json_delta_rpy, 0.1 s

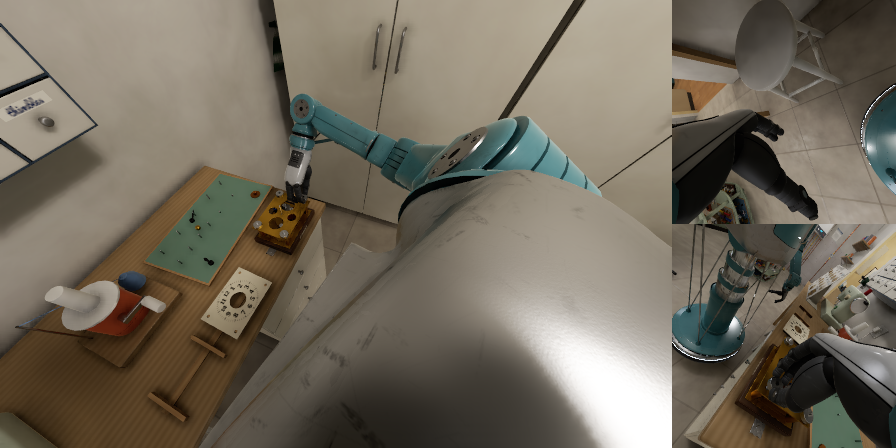R 428 -365 865, -1 0 -100, -15 99 0, 14, tips 14 31 124, 24 61 125, 7 60 125. L 103 306 611, -64 -10 -77, -52 -69 51, 96, tips 15 12 123, 21 -106 124, 4 -106 125. Base. Camera 104 -59 1363, 31 -46 -83, -83 -56 0

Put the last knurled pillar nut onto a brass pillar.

{"right": {"position": {"x": 0.2, "y": -0.5, "z": -0.7}, "grip": 0.00}}
